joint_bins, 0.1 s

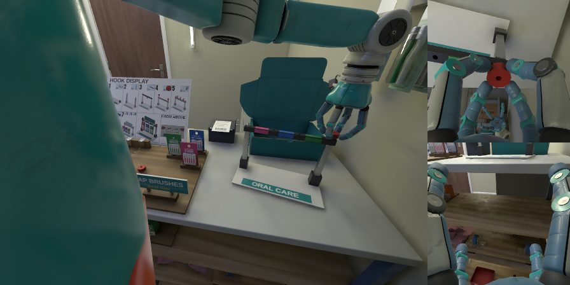R joints -9 -10 9 58 97 -75 3, 301 -62 815, 48 88 5, 62 -30 -73, 126, tips 0 -73 123, 72 0 123, 0 72 123, -72 0 123. L joints 74 33 -69 54 82 -84 -143, 591 218 1038, 0 0 -100, 100 5 0, 27, tips 0 21 122, 21 0 123, 0 -20 123, -20 0 123. Torso joints 606. Base. Head 57 30. Camera 125 76 1225, 47 73 -50, 84 -54 0

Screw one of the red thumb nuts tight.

128 128 128 128 128 128 128 255 128 128 128 128 128 128 128 128 128 128 128 128 127 128 131 128 126 127 172 64 128 128 128 128 128 128 128 128 128 128 128 128 128 128 128 128 128 128
